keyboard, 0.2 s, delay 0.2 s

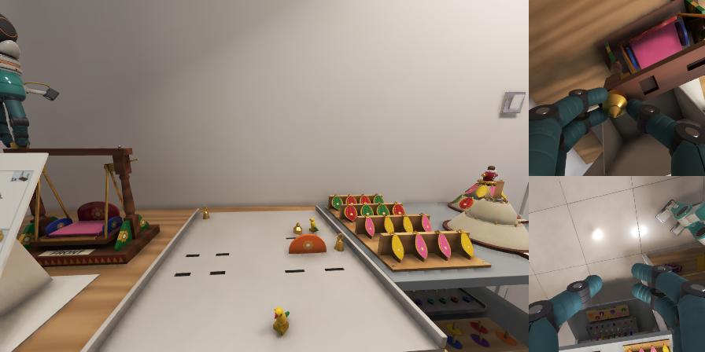R 466 -43 -207, 0 100 2, -100 0 9, 29, tips 0 -24 145, 12 23 146, -12 23 147. L -577 0 422, 0 100 0, 90 0 -44, 17, tips 0 17 145, 12 -17 146, -12 -16 147. Base. Head 46 11. Camera 285, 0 20 98, 100 0 0

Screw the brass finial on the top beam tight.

L> z10 thumb 0 3 0 index 0 -3 0 middle 0 -3 0
